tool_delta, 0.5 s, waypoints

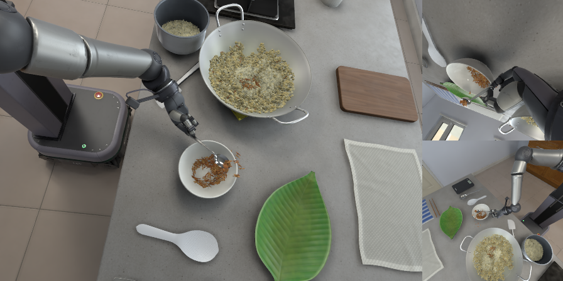R 52 587 241, 68 -5 -73, 14 99 6, 0, tips 15 32 90, 16 42 92, 5 38 52, -8 37 47. Camera 682, 14 92 36, 99 -15 0

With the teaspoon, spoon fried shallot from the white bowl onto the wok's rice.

R501499501500500500500t502508496i502493496m500500500r500500500
